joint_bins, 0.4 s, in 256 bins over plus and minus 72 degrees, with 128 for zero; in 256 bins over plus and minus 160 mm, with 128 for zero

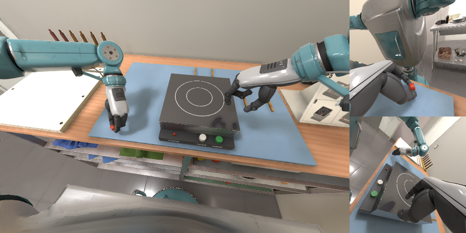R joints 113 61 -84 130 101 -62 3, 405 -141 141, 5 -2 -100, 38 93 0, 21, tips 15 22 124, 15 72 125, 6 43 75. L joints 110 48 -110 103 135 -94 -73, 341 242 42, -35 32 -88, 67 74 0, 9, tips 16 -29 124, 16 -61 125, 7 -45 63. Torso joints 239. Base. Camera 168 9 392, 57 7 -82, 13 -99 0

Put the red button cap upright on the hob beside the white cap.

128 128 128 128 128 128 128 56 128 128 128 128 128 128 128 128 128 133 143 132 142 124 145 121 0 128 128 128 128 128 128 128 128 128 127 128 128 128
